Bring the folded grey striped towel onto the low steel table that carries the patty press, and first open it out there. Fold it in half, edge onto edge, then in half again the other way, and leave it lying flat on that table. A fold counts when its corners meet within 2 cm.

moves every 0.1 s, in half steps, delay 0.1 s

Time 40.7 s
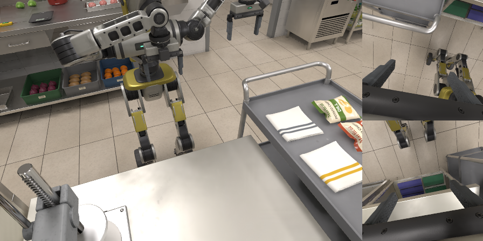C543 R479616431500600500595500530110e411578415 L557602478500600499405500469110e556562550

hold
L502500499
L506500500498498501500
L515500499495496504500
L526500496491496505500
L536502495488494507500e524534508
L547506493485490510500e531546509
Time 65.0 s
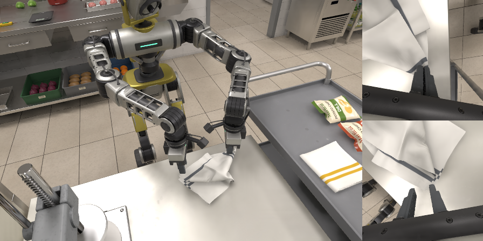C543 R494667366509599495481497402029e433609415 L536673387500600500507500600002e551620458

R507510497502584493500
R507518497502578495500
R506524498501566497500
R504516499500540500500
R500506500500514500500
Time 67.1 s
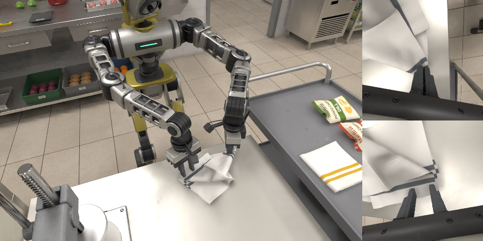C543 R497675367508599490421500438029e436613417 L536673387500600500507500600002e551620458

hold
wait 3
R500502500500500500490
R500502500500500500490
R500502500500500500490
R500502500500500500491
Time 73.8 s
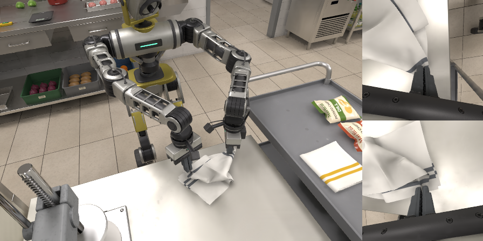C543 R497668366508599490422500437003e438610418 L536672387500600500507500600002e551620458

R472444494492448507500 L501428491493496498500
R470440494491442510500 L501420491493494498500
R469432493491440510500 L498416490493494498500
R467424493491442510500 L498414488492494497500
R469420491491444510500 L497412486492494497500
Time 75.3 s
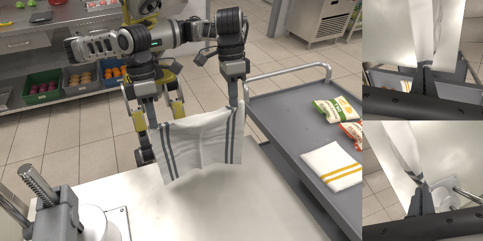C543 R477606357510594468521467408003e418579416 L532606376510595470496531595002e542587455

R493460492494492500500 L495456491493498498500
R496480495496496501500 L498478494
R499492498498498501500
R500500500 L502500499
hold
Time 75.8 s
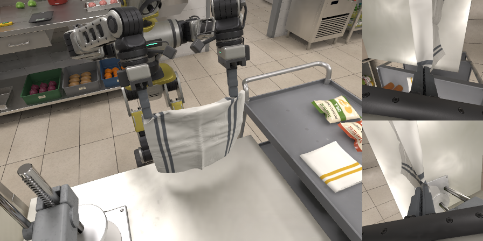C543 R475596355512593464529462412003e420575419 L531596373511593465495536593002e537582454

hold
hold
hold
hold
hold
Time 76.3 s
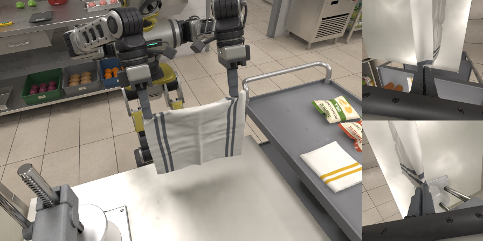C543 R475596355512593464528462412003e419575419 L531596373511593465495536593002e537582454

hold
hold
hold
hold
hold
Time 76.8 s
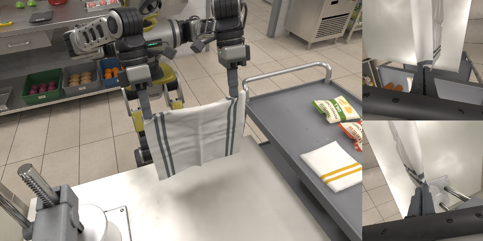C543 R475596355512593464528462412003e419575419 L531596373511593465495536593002e537582454

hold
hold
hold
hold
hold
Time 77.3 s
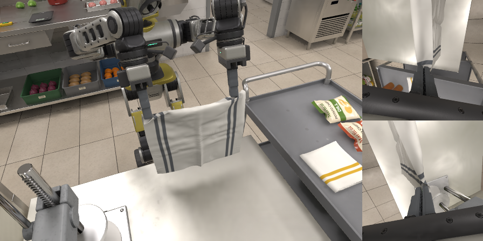C543 R475596355512593464528462412003e419575419 L531596373511593465495536593002e537582454

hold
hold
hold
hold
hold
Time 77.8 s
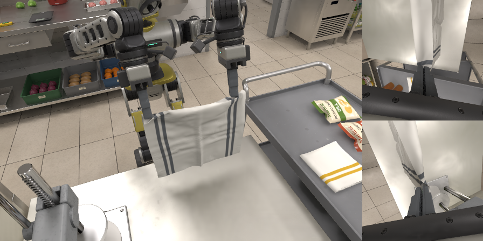C543 R475596355512593464528462412003e419575419 L531596373511593465495536593002e537582454

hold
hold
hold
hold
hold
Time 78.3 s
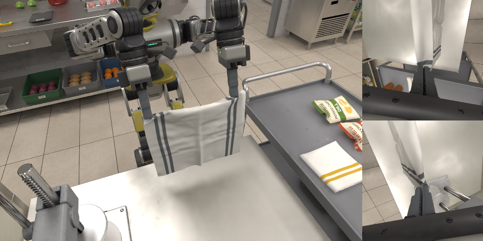C543 R475596355512593464528462412003e419575419 L531596373511593465495536593002e537582454

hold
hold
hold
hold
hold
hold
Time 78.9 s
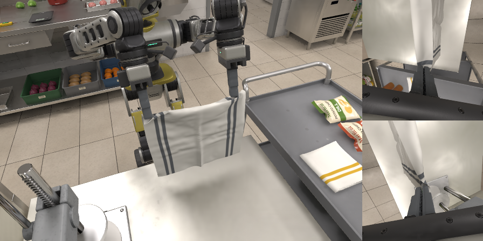C543 R475596355512593464528462412003e419575419 L531596373511593465495536593002e537582454

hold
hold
R500500496497500499500 L500500496497500499500
R508504476490500497500 L508504476488498496500
R514508452478500493500 L516508453476496494500
R518508442469500491500 L520508441467496491500
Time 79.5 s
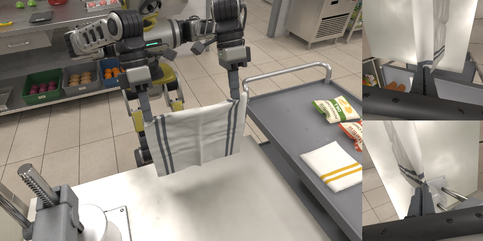C543 R476597351513590459528457414003e420575418 L532597370513590459495542591002e537582454

R517504438463500488500 L519504437462498489500e526520507
R523502425456500485500 L523502425454498487500
R527504408449500483500 L530504409447498486500
R533510395443500481500 L535508397442498484500
R535510390439500481500 L538510391438498483500
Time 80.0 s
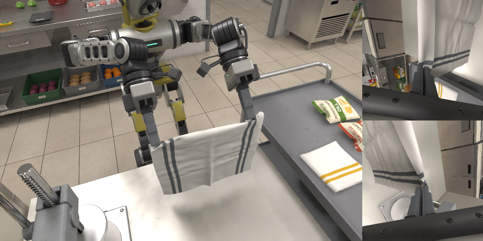C543 R482598330523564427519424439003e416581415 L539598349524564427500575566002e542589454

R534510393439500481500 L535510395437498481500
R533512402439500481500 L533512402438498483500
R521520436454500486500 L520520435453500488500
R510530477474498493500 L507532474474500493500
R498540507497500499500 L497542508499500498500
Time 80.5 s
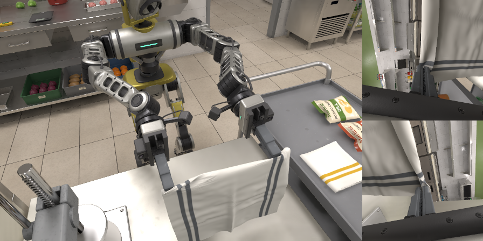C543 R490603307530519407506402482003e426595414 L547603326531519407511597523002e537602449

R491556527519500505500 L490556530520500503500
R484566547531500509500 L486566548534502504500e545502523
R478568564537500512500 L479570564541502506500e546496525
R475572574539500513500e446480493 L477574573541502508500e547500527
R475578580542500514500 L475578580541504508500
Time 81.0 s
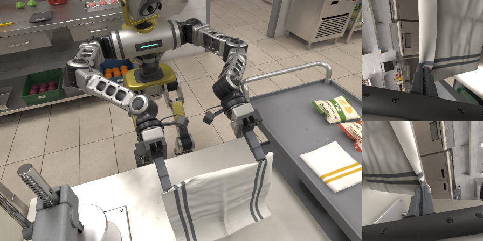C543 R486619319529541413512409461003e415596411 L543619338529541413509589545002e546606453

R472584584542500514500 L475584585543504507500
R472590588542500514500 L472590588544504509500
R472594588539500513500 L469594587542504510500
R473598587537500514500 L471596586540504508500
R472598584537500512500 L472598584539506506500
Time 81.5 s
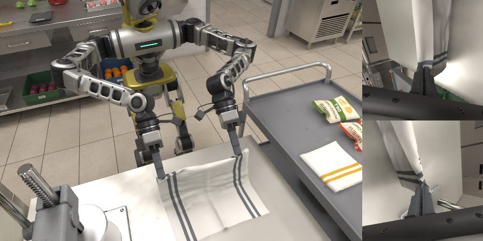C543 R480640340522570432521428434003e403595410 L536640358522569431505570572002e556610460

R473594581537500512500 L474594583539506506500e514520514
R474590578537500512500 L475590580537506507500e511518511
R477582575532500511500 L477582573533506509500e508522510
R483554550522500507500 L484556549522504507500
R492522518 L493520520
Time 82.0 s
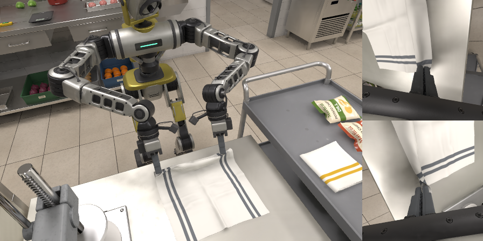C543 R472667363513591460528458414003e398601409 L529667381513590459506540591002e560616465

hold
hold
hold
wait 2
L501498497
hold
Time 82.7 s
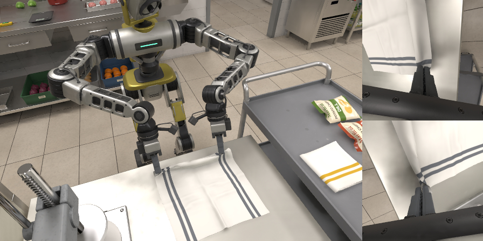C543 R471668364513591461528459413003e398602409 L528668383513591460506539592002e560617465

L499500498
L500500500502500499500
L500500500
hold
hold
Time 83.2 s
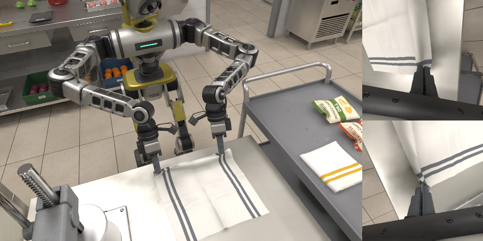C543 R471668364513591461528459413003e398602409 L528667382513591461506538592002e560617465

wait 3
R498514507513502506500 L499516509513496506500
R496526512527502509500 L498528518528492511500
R497528514532500511500 L496530519535494512500
R495522515532500511540 L496524519532498511540
R497512510520500507540 L499514513519500505540
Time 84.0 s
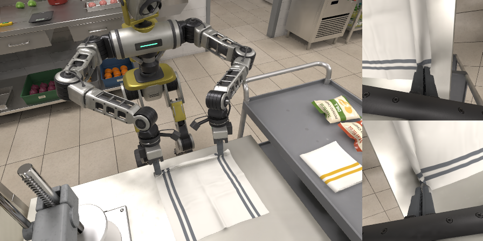C543 R471672366507597476530475408003e402605408 L528672385508597477501523597002e557618462

R499504503507500502540 L500504504507500502540
R500500500502500499510 L500500500500500500511
R497500499500500500500 L500498500500500500500
R500500500 L500500500
R500500500500500500500 L499500498503498501500
